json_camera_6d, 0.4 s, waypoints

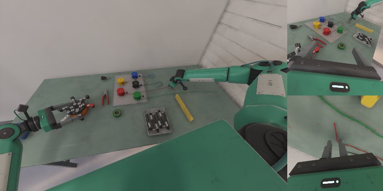R 257 -91 866, 1 22 97, -69 71 -15, 20. L -389 83 519, 69 -32 65, 70 55 -47, 110. Base. Head -20 50. Camera 641, 0 -64 -77
{"right": {"position": [0.257, -0.091, 0.866], "rotation": [0.723, 0.671, -0.162, -0.690, 0.707, -0.152], "gripper": 0.020}, "left": {"position": [-0.389, 0.083, 0.519], "rotation": [0.209, -0.777, -0.594, 0.695, 0.545, -0.468], "gripper": 0.110}, "base": [0.000, 0.000, 0.000], "head": [-0.345, 0.874]}

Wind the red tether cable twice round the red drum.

{"right": {"position": [0.254, -0.098, 0.856], "rotation": [0.613, 0.767, -0.190, -0.789, 0.604, -0.111], "gripper": 0.020}, "left": {"position": [-0.389, 0.083, 0.519], "rotation": [0.209, -0.777, -0.594, 0.695, 0.545, -0.468], "gripper": 0.110}, "base": [0.000, 0.000, 0.000], "head": [-0.343, 0.875]}
